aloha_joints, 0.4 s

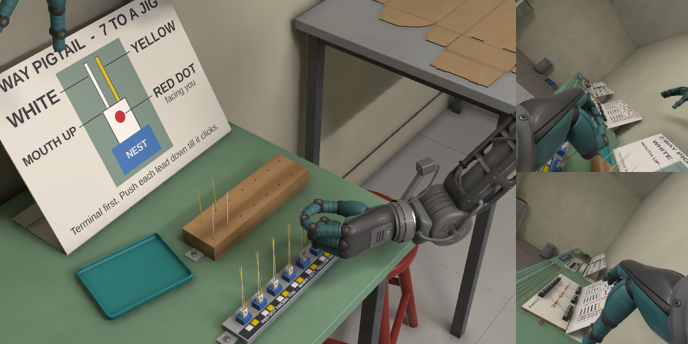R joints 8 7 -26 129 -8 -75 19, 517 -79 404, 40 7 -91, 90 16 41, 96, tips 15 -12 123, 21 106 124, 4 106 125, -13 107 122. L joints -39 24 -21 85 10 53 82, 246 165 124, 50 -87 -1, -86 -49 -13, 0, tips 18 -40 106, 19 -51 108, 7 -44 64, -10 -43 57. Torso joints 544. Base. Camera 830 818 941, -47 -61 -64, -79 62 -1
[-0.679, 0.415, -0.358, 1.481, 0.169, 0.932, 1.430, 0.00, 0.018, -0.040, 0.106, 0.019, -0.051, 0.108, 0.007, -0.044, 0.064, -0.010, -0.043, 0.057, 0.147, 0.130, -0.453, 2.259, -0.142, -1.312, 0.328, 1.00, 0.015, -0.012, 0.123, 0.021, 0.106, 0.124, 0.004, 0.106, 0.125, -0.013, 0.107, 0.122, 0.544, 0.000, 0.000, 0.000]

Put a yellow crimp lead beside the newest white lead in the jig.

[-0.663, 0.408, -0.364, 1.455, 0.167, 0.943, 1.432, 0.00, 0.018, -0.039, 0.106, 0.019, -0.050, 0.108, 0.007, -0.044, 0.064, -0.010, -0.043, 0.057, 0.147, 0.130, -0.453, 2.259, -0.142, -1.312, 0.328, 1.00, 0.015, -0.012, 0.123, 0.021, 0.106, 0.124, 0.004, 0.106, 0.125, -0.013, 0.107, 0.122, 0.544, 0.000, 0.000, 0.000]
